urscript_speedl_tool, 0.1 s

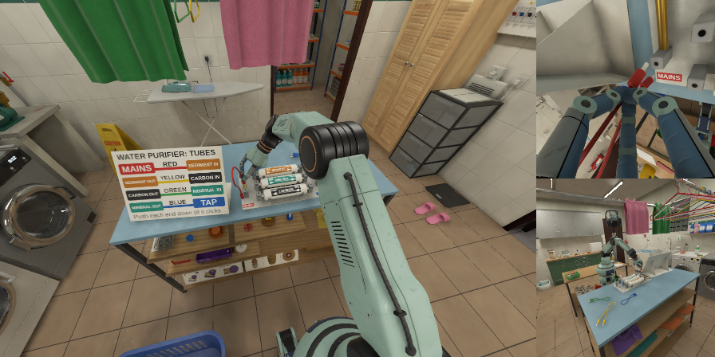R -104 543 539, -56 80 -21, 74 37 -56, 0, tips 0 -7 149, 4 2 147, -6 8 148. Base. Head -12 46. Camera 687, 0 72 70, 100 0 0

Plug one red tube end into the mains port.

speedl(in_tool([0.000, 0.000, 0.000, 0.00, 0.00, 0.00]), a=5)
rq_move(255)
set_thumb([0.000, 0.000, 0.000])
set_index([0.000, 0.000, 0.000])
set_middle([0.000, 0.000, 0.000])
set_base([0.000, 0.000, 0.00])
set_head([0.00, 0.00])
